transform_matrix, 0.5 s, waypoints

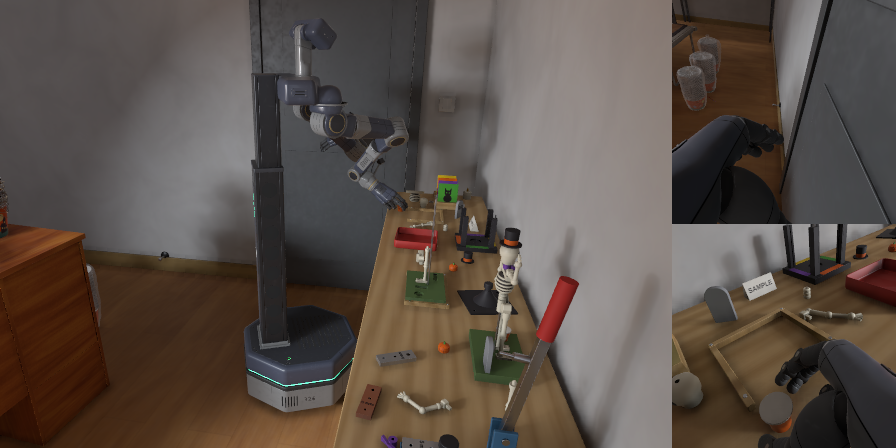R 455 16 29, 68 15 -72, 21 -98 0, 49, tips 15 15 124, 24 79 125, 6 79 125, -9 40 66, -21 39 60. L 309 697 162, 12 68 -72, 98 -18 -1, 96, tips 15 12 123, 21 -106 124, 4 -106 125, -13 -107 122, -28 -104 102. Base. Camera -266 -1778 648, 22 91 -35, 97 -23 1
right matrix: 0.700 0.214 0.681 0.455 0.157 -0.977 0.146 0.016 0.696 0.004 -0.718 0.029; gripper: 0.049; thumb: 0.015 0.015 0.124; index: 0.024 0.079 0.125; middle: 0.006 0.079 0.125; ring: -0.009 0.040 0.066; little: -0.021 0.039 0.060
left matrix: 0.132 0.984 0.120 0.309 0.709 -0.178 0.683 0.697 0.693 -0.005 -0.721 0.162; gripper: 0.096; thumb: 0.015 0.012 0.123; index: 0.021 -0.106 0.124; middle: 0.004 -0.106 0.125; ring: -0.013 -0.107 0.122; little: -0.028 -0.104 0.102
base: 0.000 0.000 0.000

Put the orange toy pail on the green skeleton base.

right matrix: 0.700 0.214 0.681 0.456 0.156 -0.977 0.146 0.017 0.696 0.004 -0.718 0.028; gripper: 0.032; thumb: 0.015 0.023 0.124; index: 0.024 0.069 0.125; middle: 0.006 0.069 0.125; little: -0.021 0.039 0.059
left matrix: 0.132 0.984 0.120 0.309 0.709 -0.178 0.682 0.697 0.693 -0.005 -0.721 0.161
